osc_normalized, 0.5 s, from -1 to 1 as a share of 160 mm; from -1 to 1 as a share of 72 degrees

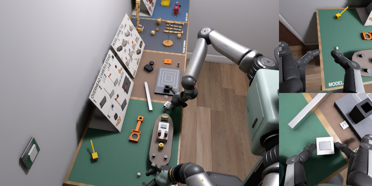R 476 -317 24, 45 -28 -85, -48 -88 3, 53, tips 0 -37 145, 23 99 132, 0 34 146, -23 102 129. L 533 241 144, 70 -11 -71, -17 -99 -1, 29, tips 0 24 144, 23 -100 132, 0 -23 146, -23 -102 130. Base. Camera 491 733 1188, 11 -69 -72, -98 -17 1

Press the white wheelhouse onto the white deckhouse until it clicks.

[0.002, -0.002, -0.005, 0.000, 0.000, 0.000, 0.55, 0.000, 0.040, 0.001, 0.000, 0.000, 0.000, 0.000, -0.053, -0.005, 0.000, 0.000, 0.000, 0.000, 0.000, 0.000, 0.000, 0.000, 0.000, 0.53, 0.000, 0.000, 0.000, 0.000, 0.000, 0.000, 0.000, 0.000, 0.000, 0.000, 0.000, 0.000, 0.000, 0.000, 0.000]
